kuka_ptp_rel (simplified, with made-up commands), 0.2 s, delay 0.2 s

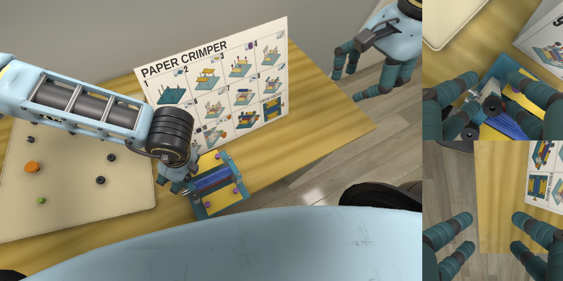R joints 101 91 -76 130 107 -109 28, 323 -343 305, 0 0 -100, 97 24 0, 40, tips 19 -28 131, 19 28 131, -19 28 131, -19 -28 132. L joints 100 16 -115 126 -97 71 68, 288 26 100, 5 6 -100, 75 -67 0, 28, tips 19 22 131, 19 -22 131, -19 -22 131, -19 22 131. Torso joints 761. Base. Head -13 63. Camera 114 -16 600, 44 -10 -89, -22 -98 0

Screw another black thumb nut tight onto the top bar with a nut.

R: PTP_REL {A1 -0.12, A2 0.12, A3 -0.12, A4 0.16, A5 -0.14, A6 0.21, A7 -0.01}
R: GRIP(39.6)
L: PTP_REL {A1 -0.36, A2 0.19, A3 -0.15, A4 0.02, A5 0.14, A6 -0.49, A7 7.84}
L: GRIP(15.4)
L: SET_thumb({thumb_x 0.0, thumb_y -1.9, thumb_z -1.5})
L: SET_index({index_x 0.0, index_y 2.6, index_z -2.0})
L: SET_middle({middle_x 0.0, middle_y 2.9, middle_z -2.3})
L: SET_ring({ring_x 0.0, ring_y -2.7, ring_z -1.8})
SET_torso({t1 1.4})
